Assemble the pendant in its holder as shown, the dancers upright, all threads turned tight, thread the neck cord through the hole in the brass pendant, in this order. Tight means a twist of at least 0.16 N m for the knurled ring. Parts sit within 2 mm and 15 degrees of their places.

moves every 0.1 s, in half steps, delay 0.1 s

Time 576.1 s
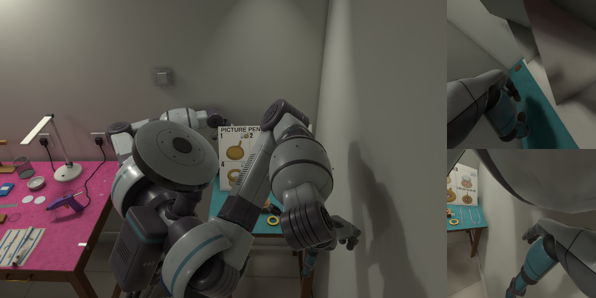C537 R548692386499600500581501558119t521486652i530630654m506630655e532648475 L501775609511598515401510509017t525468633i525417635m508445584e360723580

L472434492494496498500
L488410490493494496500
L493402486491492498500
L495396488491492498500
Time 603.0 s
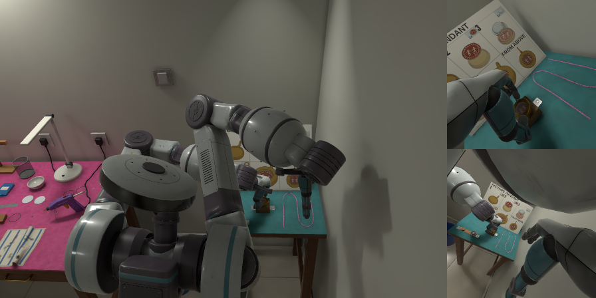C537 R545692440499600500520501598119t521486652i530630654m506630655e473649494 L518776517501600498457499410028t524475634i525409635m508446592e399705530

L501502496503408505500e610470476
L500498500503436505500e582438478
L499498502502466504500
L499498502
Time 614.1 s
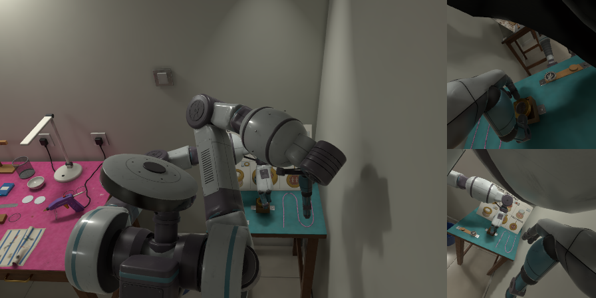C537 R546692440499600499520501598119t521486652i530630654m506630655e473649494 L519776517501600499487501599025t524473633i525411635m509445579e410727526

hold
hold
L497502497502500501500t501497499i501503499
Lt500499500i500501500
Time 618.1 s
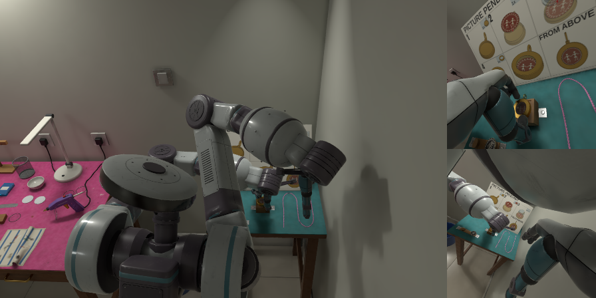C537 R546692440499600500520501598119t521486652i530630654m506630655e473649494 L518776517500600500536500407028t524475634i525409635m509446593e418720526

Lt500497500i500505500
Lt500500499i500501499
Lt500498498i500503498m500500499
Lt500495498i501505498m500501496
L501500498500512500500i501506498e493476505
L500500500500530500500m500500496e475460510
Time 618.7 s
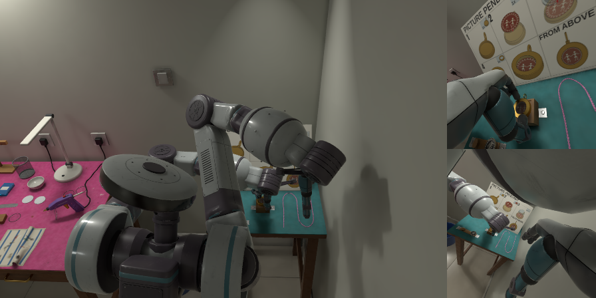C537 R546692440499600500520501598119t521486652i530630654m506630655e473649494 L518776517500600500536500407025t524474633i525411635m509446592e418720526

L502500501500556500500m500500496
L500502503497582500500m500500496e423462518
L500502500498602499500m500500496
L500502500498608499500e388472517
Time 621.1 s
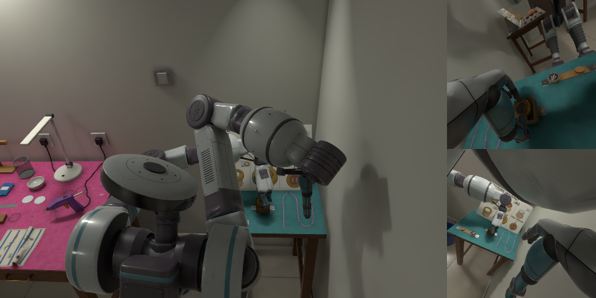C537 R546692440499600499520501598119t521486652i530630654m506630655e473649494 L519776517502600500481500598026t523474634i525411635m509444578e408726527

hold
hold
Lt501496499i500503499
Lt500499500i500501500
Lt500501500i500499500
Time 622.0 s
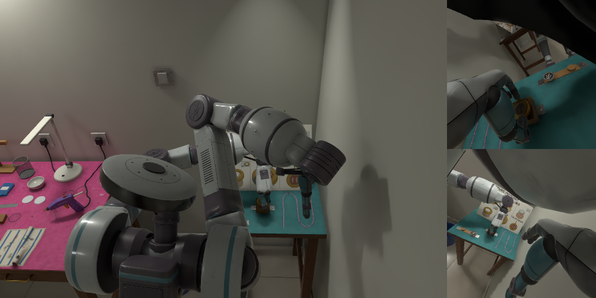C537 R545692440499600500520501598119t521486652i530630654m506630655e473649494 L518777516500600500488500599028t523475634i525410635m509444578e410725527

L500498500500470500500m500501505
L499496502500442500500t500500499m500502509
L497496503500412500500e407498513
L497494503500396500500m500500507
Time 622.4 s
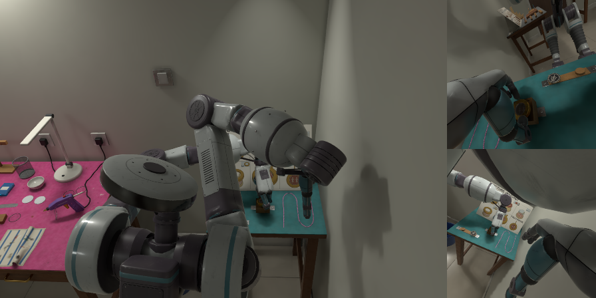C537 R546692440499600500520501598119t521486652i530630654m506630655e473649494 L519777516500600500475500597029t524476634i525409635m509445581e405726528

L499494502500398497500t500499500m500500505
L500496500501406496500m500500504e413474506
L500498500501412496500m500500503
L500498500500420497500
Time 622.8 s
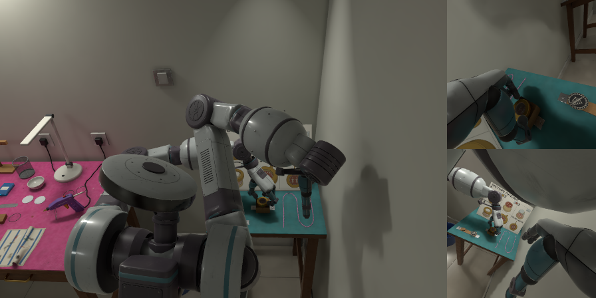C537 R545692440499600500520501598119t521486652i530630654m506630655e473649494 L518776517498600501416498554028t524475633i525409635m509446591e387722530

L498500499498424496500e460478500
L499500502501426496500
L499500502503426497500
L500498500501426498500
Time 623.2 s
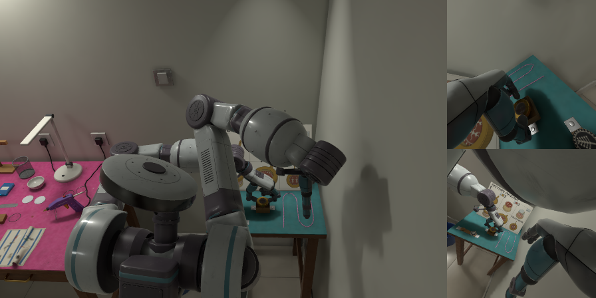C537 R546692440499600500520501598119t521486652i530630654m506630655e473649494 L518776517499600499400499510028t524475633i525409635m509446592e379716530

L500500500501424498500
L500500500501418498500
L500500500503410500500
L500500500503400500500e575516499
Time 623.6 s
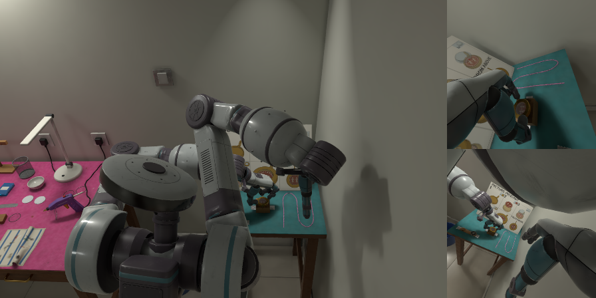C537 R546692440499600500520501598119t521486652i530630654m506630655e473649494 L518776517500600499409499459028t524475633i525409635m509446592e381717530

L500500500504390501500e598510497
L501502498503382503500
L503502497503378503500e632530482
L501502498503386503500e626520477
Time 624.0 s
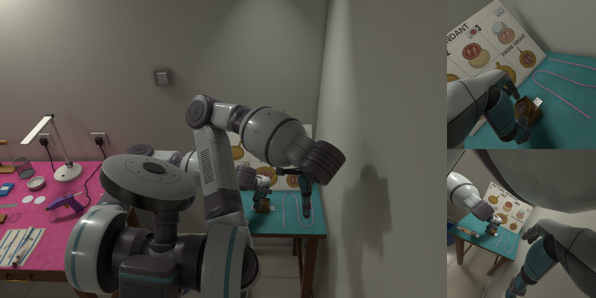C537 R545692440499600499520501598119t521486652i530630654m506630655e473649494 L518776517501600498467499406028t524475633i525409635m509446592e397722529

L501502498505406504500e602476483
L500500500503436505500e573450489
L500498500502466504500
hold
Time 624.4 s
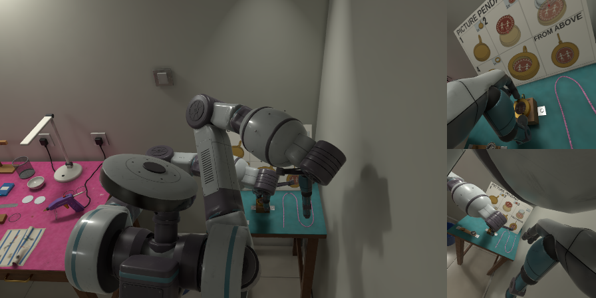C537 R546692440499600499520501598119t521486652i530630654m506630655e473649494 L518777517501600499531499405028t524475633i525409635m509446592e416720526

hold
hold
Lt500499500i500501500
Lt500495500i500505500
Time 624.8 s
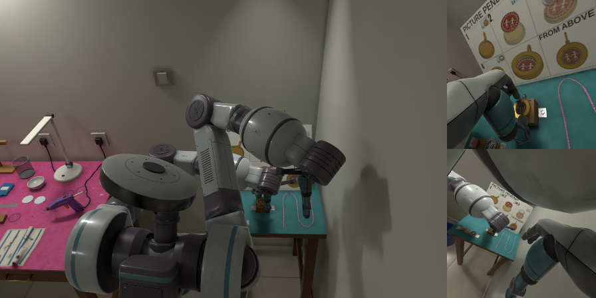C537 R545692440499600500520501598119t521486652i530630654m506630655e473649494 L518776517500600500536499407028t524475633i525409635m509446592e418719526

hold
Lt501500500i500505500
Lt500499499i500502499
Lt501496498i501504498m500500498
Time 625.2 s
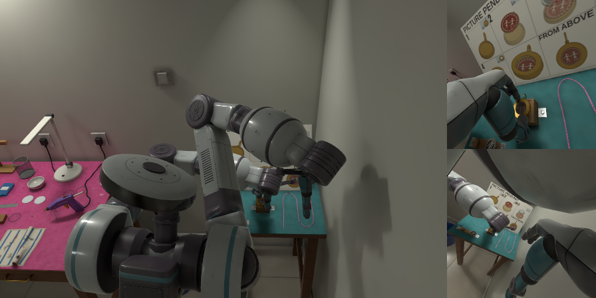C537 R546692440499600500520501598119t521486652i530630654m506630655e473648494 L518776517500600500536500407025t524474634i525411636m509446592e418719526

L500502500500502500500t500493498i501505498m500501496e502490501
L500500500500516500500e489466506
L500502500500536500500m500500496
L500502500500566500500t500495499m500500496e444460515
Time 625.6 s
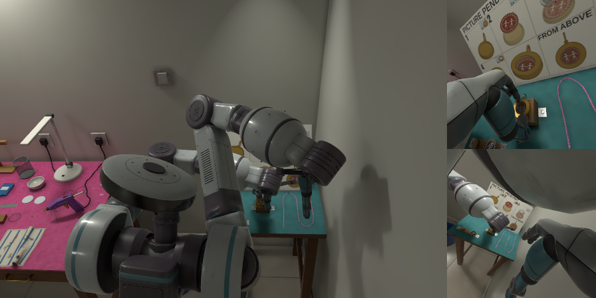C537 R546692440499600500520501598119t521486652i530630654m506630655e473649494 L518776517500600500532500405024t524473633i525411635m509446589e418716526

L499502502500590500500m500500496
L500502503498604499500m500500496e394466519
L500502503498608499500
L500502500498608499500m500500496e389484510
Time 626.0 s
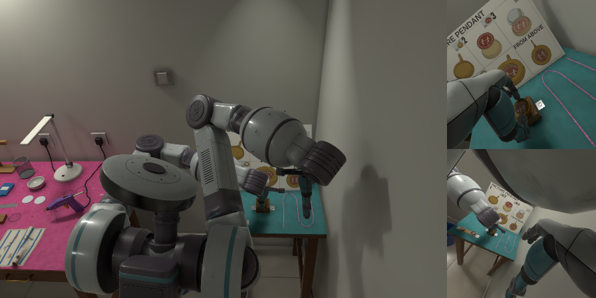C537 R545692440499600500520501598119t521486652i530630654m506630655e473649494 L518776517499600500477500403024t524473633i525411635m509446584e404709529

L500502500497608497500
L500502500497598497500e418488500
L500502500497588497500m500499498
L501502498497580497500
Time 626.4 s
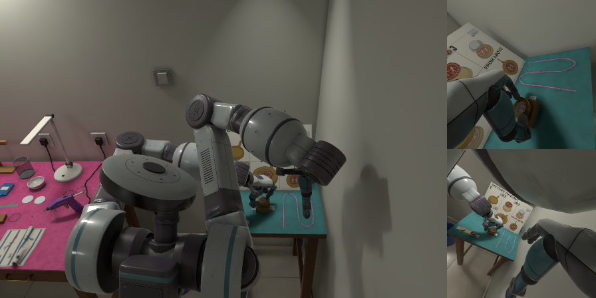C537 R545692440499600500520501598119t521486652i530630654m506630655e473648494 L518776517499600501418500442024t524473633i525411635m509446580e385705531

L500502497496574499500
L501502498496570499500
L501502498497568500500
L500502497498568499500
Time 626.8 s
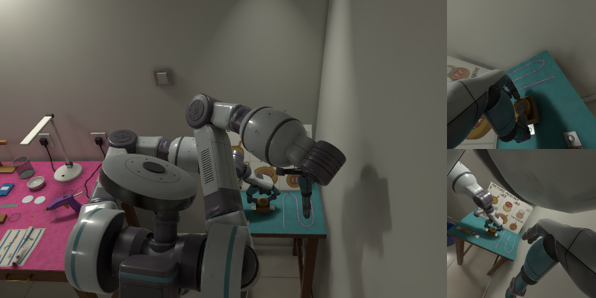C537 R546692440499600500520501598119t521486652i530630654m506630655e473648494 L518776517499600501400499491025t523473633i525411635m509445579e380703530

L500502497497568500500e513560500
L500502497497568500500e524600497
L500502497497572500500e541608493
L500504497499582502500
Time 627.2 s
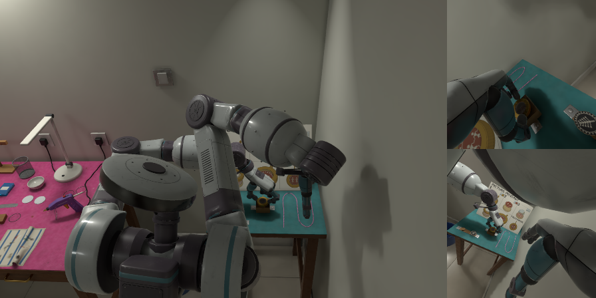C537 R546692440499600500520501598119t521486652i530630654m506630655e473649494 L519776517500600501407500537025t523473634i525411635m509445579e382714530

L500502497500592503500
L500502497500600503500
L498502496500600503500e608502491
L498502496499584504500
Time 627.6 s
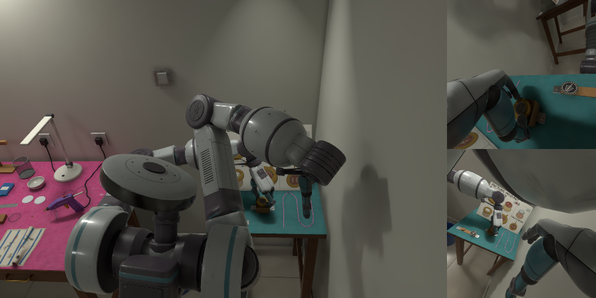C537 R546692440499600500520501598119t521486652i530630654m506630655e473649494 L519776517501600500446500584025t523473634i525411635m509445579e396726529

L498502496500560503500
L497502497500532503500
L497502497
hold
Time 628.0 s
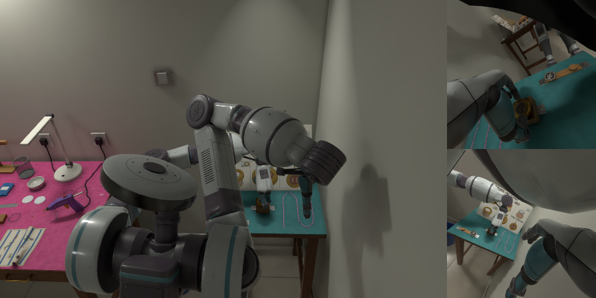C537 R546692440499600499520501598119t521486652i530630654m506630655e473649494 L519776517501600500487501599025t523474634i525411635m509445579e410726527

hold
Lt502496499i501504499m500499500
Lt500499500i500501500m500499500
Lt500501500i500499500m500501500
Lm500501500
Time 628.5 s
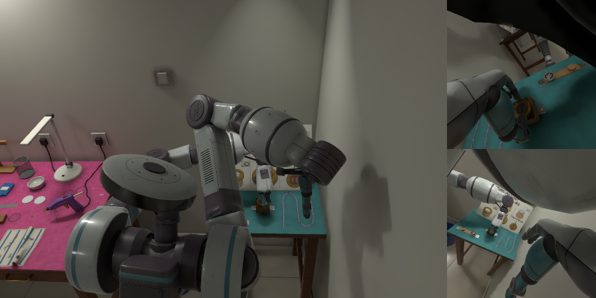C537 R546692440499600500520501598119t521486652i530630654m506630655e473649494 L519776517500600500488500599026t522474634i525411636m509444579e411725527

Lt501501500i500498500
Lt501501500i500498500
L500500500500494500500t501502500
L500498500500474500500t500502500e476496506
L499496502502448501500t500501500i500499500m500500502
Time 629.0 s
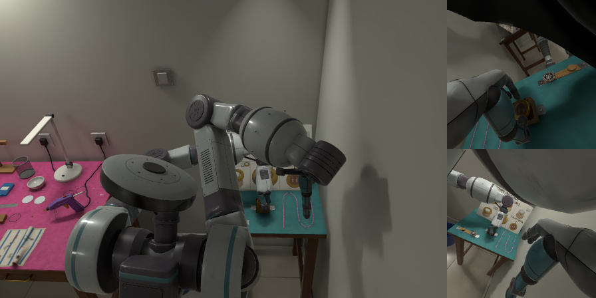C537 R546692440499600500520501598119t521486652i530630654m506630655e473649494 L518777516500600500487500599028t523476634i525409636m509445579e410726527

L499496504502418501500t501499500m500500507
L499496502501398498500m500501510e395496512
L497496503500396497500t501499499m500501509
L499494502500404494500m500500506e407472507
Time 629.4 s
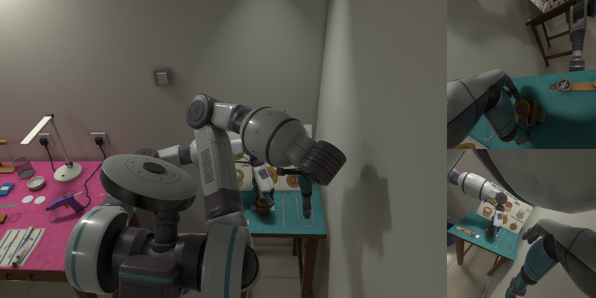C537 R546692440499600500520501598119t521486652i530630654m506630655e473649494 L519776516498600501449499586029t523476634i525408636m509446583e396725529

L500498500500412494500m500499504
L500498500501418496500e444454504
L497500500500424497500e459470502
L499498502500426497500
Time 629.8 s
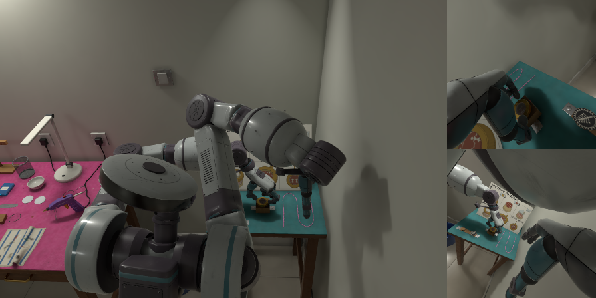C537 R546692440499600500520501598119t521486652i530630654m506630655e473649494 L519776517499600500407499537028t524476633i525408636m509446592e382718530

L500500500500426497500
L500498500503426497500
L500500500501426498500
L500500500503420500500
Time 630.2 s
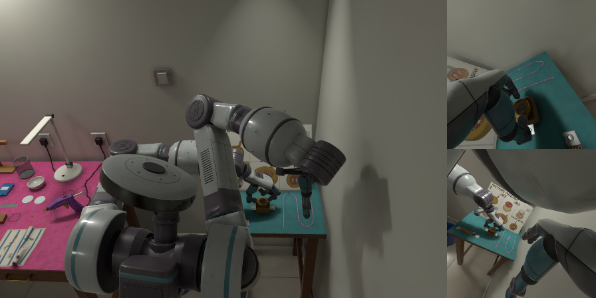C537 R545692440499600500520501598119t521486652i530630654m506630655e473649494 L518776517499600499401499487028t524476633i525408636m509446592e379714530

L499500502503410500500
L500498500503402500500
L500500500503392500500e593518496
L501502498503384503500e618514491
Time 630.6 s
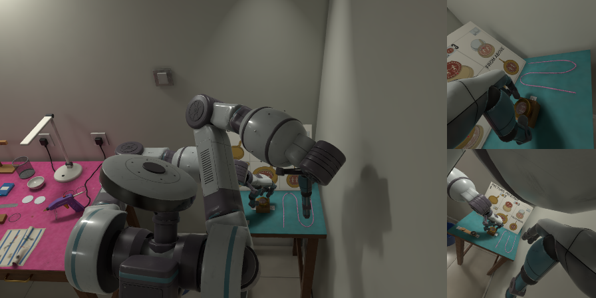C537 R545692440499600499520501598119t521486652i530630654m506630655e473649494 L518776517500600498430499429028t524476633i525408636m509446592e386718530

L501502498503378503500
L501502498503382503500e627524478
L500502497505402504500e609488481
L500500500503428505500e581448488
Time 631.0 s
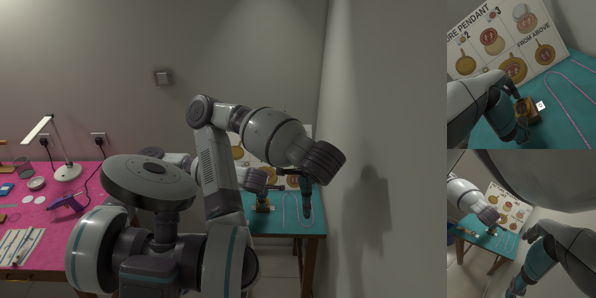C537 R546692440499600499520501598119t521486652i530630654m506630655e473649494 L518776517502600498503498400029t524476633i525408636m509446592e408724527

L500498500503462505500
L500498500502486504500
hold
hold
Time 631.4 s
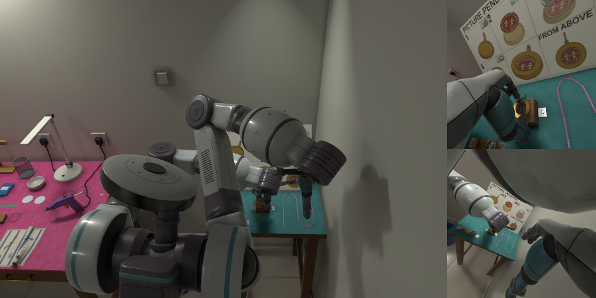C537 R546692440499600500520501598119t521486652i530630654m506630655e473649494 L518776516500600500535500406029t524476633i525408636m509446592e418718526

Li500499499
Lt500496500i500503499
Lt500495500i500505500
hold
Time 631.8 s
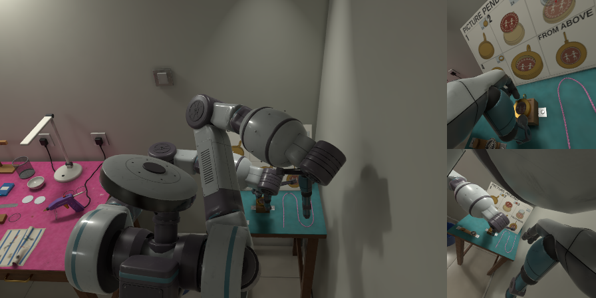C537 R546692440499600500520501598119t521486652i530630654m506630655e473649494 L518776517500600500535500406028t524475633i525408635m509446592e419717526

Lt500501500i500500501
Lt500497499i500503498m500500499
Lt500493498i501507497m500501496
Lt501491498i502509497
Lm500500496
L500500500501514498500t501490498i502511497m500500496e488472505
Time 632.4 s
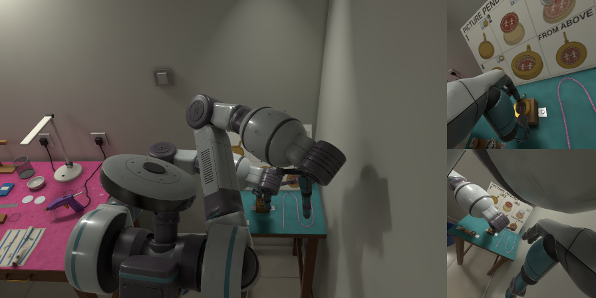C537 R546692440499600500520501598119t521486652i530630654m506630655e473649494 L518776516500600500535500406024t524473633i525411635m509446589e419717526

L502502501501536498500m500500496e470454511
L502502501500568500500t501490497m500500496
L500504503499596502500m500500496e412462519
L500504503498614499500e385466520
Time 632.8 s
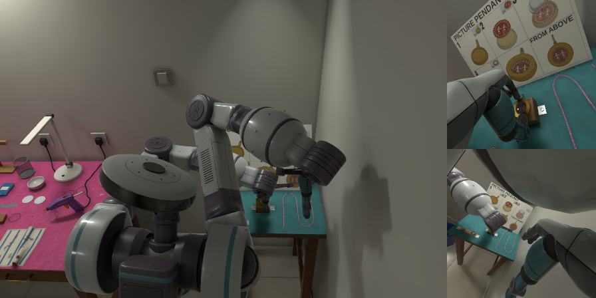C537 R546692440499600500520501598119t521486652i530630654m506630655e473648494 L518776517500600500512500401024t524473633i525411636m509446584e413711528

L500504500498620499500m500500497
L500506500498616499500e384488509
L500506500497606497500m500499498
L501508498497596497500e426490500
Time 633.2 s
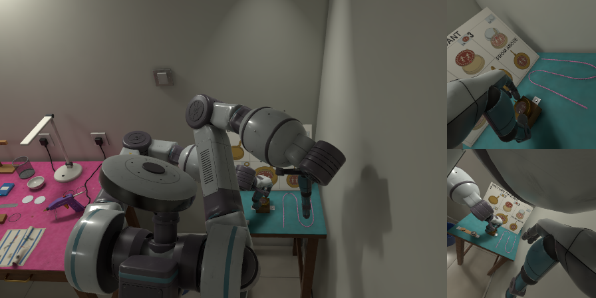C537 R545692440499600500520501598119t521486652i530630654m506630655e473649494 L518776517499600501446500416024t524473633i525411636m509446581e392705531

L501508498496586499500m500498498
L500508497496578499500
L500508497496572499500
L500506497497564500500
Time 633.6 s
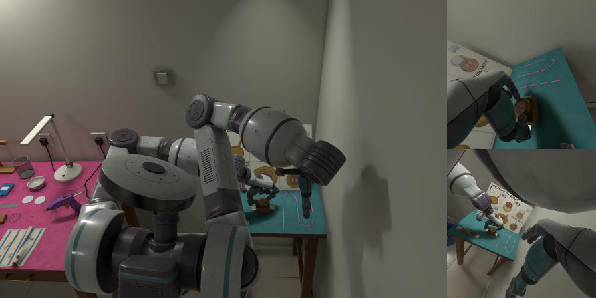C537 R545692440499600500520501598119t521486652i530630654m506630655e473649494 L518776517499600501404500471025t524473633i525411636m509444578e381702530

L503506497497558500500
L502506494497554500500e507524501
L501506496497550500500
L503506497497548500500
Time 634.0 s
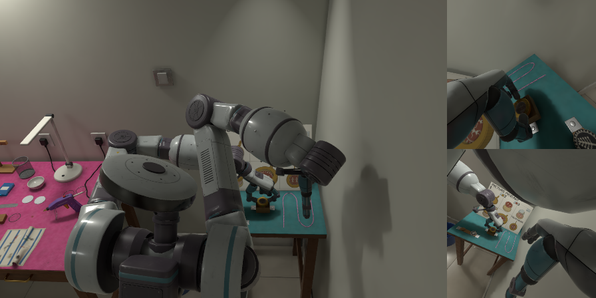C537 R545692440499600500520501598119t521486652i530630654m506630655e473649494 L518776517500600501401500512026t527473633i525410636m509444578e380704530

L501506498499548502500
L501506496499548502500
L501506498499546502500e530536499
L501504498499538502500
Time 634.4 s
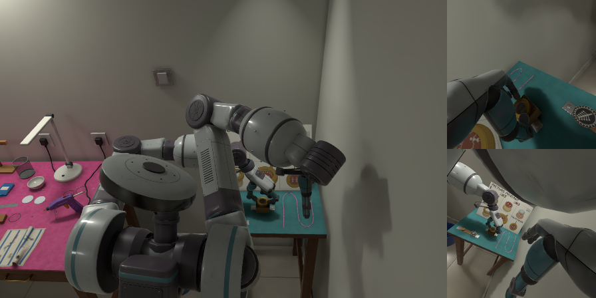C537 R545692440499600500520501598119t521486652i530630654m506630655e473649494 L518777517500600501409500542026t528473633i525411636m509444578e384711530

L501504498499530502500t495489497i502511496
L501504498499518502500
hold
hold
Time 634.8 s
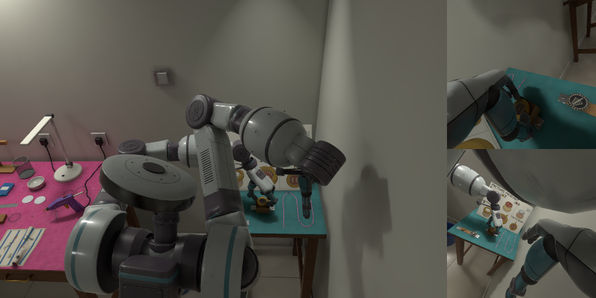C537 R545692440499600500520501598119t521486652i530630654m506630655e473649494 L518777516500600500419500559026t529474633i525411636m509444578e387715530

hold
Lt497495499i501505498
Lt500499500i500500501
Lt500501500i500499500
hold
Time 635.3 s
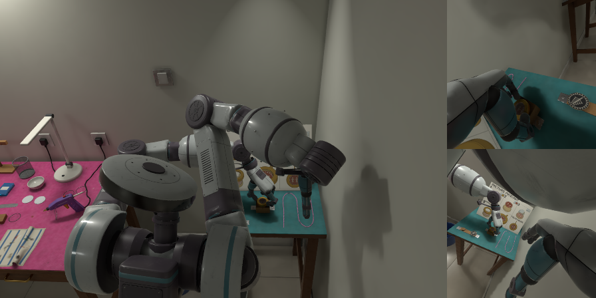C537 R545692440499600500520501598119t521486652i530630654m506630655e473649494 L518777516500600500420500560026t530474633i525411636m509444578e388715530

Lt500502500i500498500
L500502500t500502500i500498500
Li500498500
hold
L500496500t497500500m500501506
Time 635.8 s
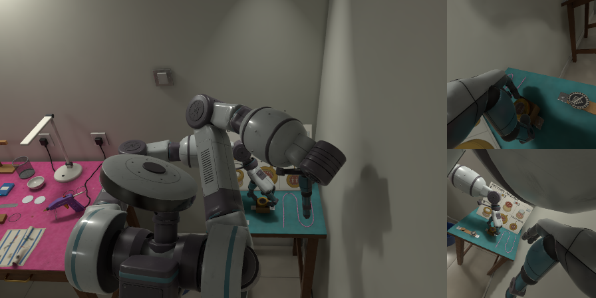C537 R546692440499600500520501598119t521486652i530630654m506630655e473649494 L518777517500600500420500560030t530476633i525408636m509444578e388716530

L500490500t496499500m500501507
L505480497500496500500t496499500m500500507e502482501
L513474490500490500500m500500507e502474501
L532478475500478500500m500500507e514466502
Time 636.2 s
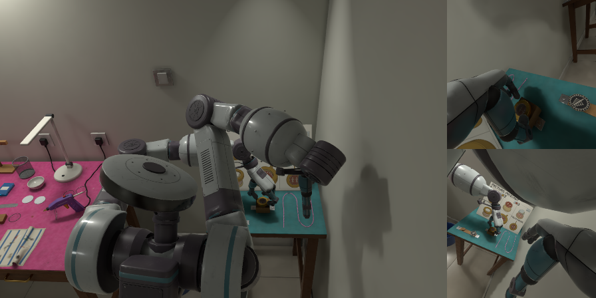C537 R546692440499600500520501598119t521486652i530630654m506630655e473649494 L519775516500600500419500559029t526475633i525408636m509445586e388714530

L552492458500462500500t499500500m500501506e526460501
L568504445501450498500e541450498
L574512442501446498500e554442496
L568512445500452497500e562444493
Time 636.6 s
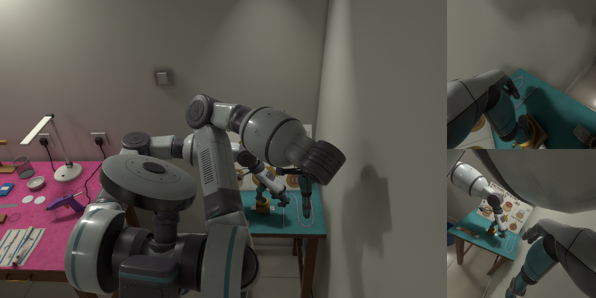C537 R546692440499600500520501598119t521486652i530630654m506630655e473649494 L530773508499600500406499535028t525475633i525408636m509446593e393706530

L551512459500464497500e548460494
L531504476503476497500e528474495
L512504489501488498500e515492497
L504498498
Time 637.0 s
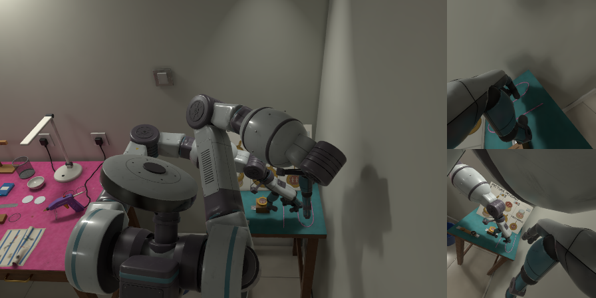C537 R546692440499600499520501598119t521486652i530630654m506630655e473649494 L539775501499600500401499513028t525475633i525408636m509446593e403698529

hold
hold
L500504500t500498500
L501506498t499495500i500504500
